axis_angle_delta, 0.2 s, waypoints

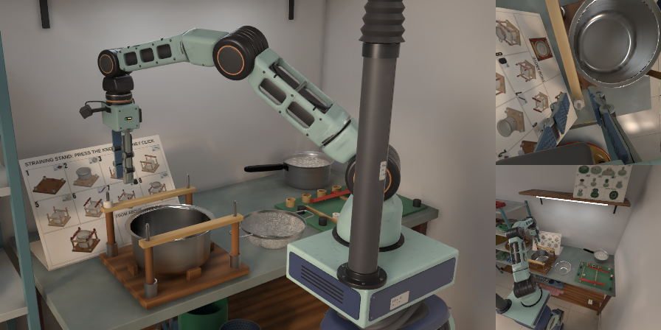R 577 314 1099, 1 0 -100, -100 -3 -1, 37. Base. Camera -656 798 1551, 77 -55 -32, -58 -82 1

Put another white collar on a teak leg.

position: -1.1 -5.3 -0.5; rotation: 0.06 1.00 0.02 0.5
base: 0.0 0.0 0.0
